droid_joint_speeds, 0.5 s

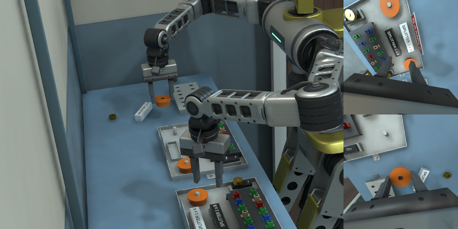R joints 87 60 -95 109 -94 83 -41, 417 -271 86, 0 -1 -100, 100 0 0, 52. L joints 106 65 -113 118 -88 79 107, 382 277 112, 0 0 -100, 83 -55 0, 47. Torso joints 439. Base. Camera 579 1427 897, -10 -88 -46, -98 16 -10

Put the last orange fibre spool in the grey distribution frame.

[-0.01, -0.51, -0.08, 0.08, -0.07, -0.05, 0.60, 0.56, 0.01, 0.00, 0.01, 0.00, 0.01, 0.01, 0.00, 0.57, -0.004, 0.000, 0.000, 0.000]
